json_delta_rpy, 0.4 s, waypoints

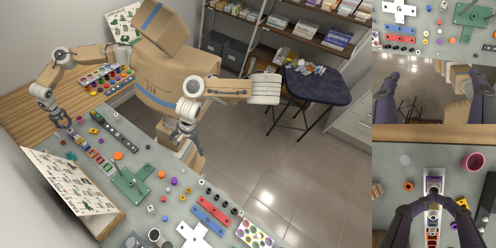R 389 -542 105, 0 0 -100, -98 18 0, 0, tips 0 -6 146, 0 7 147. L 288 243 395, 0 0 -100, 0 -100 0, 126, tips 0 75 146, 0 -74 147. Base. Camera 653 414 1081, -54 -26 -80, -48 87 4

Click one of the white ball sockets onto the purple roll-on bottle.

{"right": {"position": {"x": 0.6, "y": 0.0, "z": -11.0}, "rotation": {"roll": -0.1, "pitch": 0.1, "yaw": 0.5}, "thumb": {"thumb_x": 0.0, "thumb_y": 3.6, "thumb_z": -1.6}, "index": {"index_x": 0.0, "index_y": -5.4, "index_z": -2.9}}, "left": {"position": {"x": -0.1, "y": 0.7, "z": -0.2}, "rotation": {"roll": -0.1, "pitch": -0.1, "yaw": 0.0}}, "base": {"forward": 0.0, "left": -0.2, "turn_left": 0.0}}
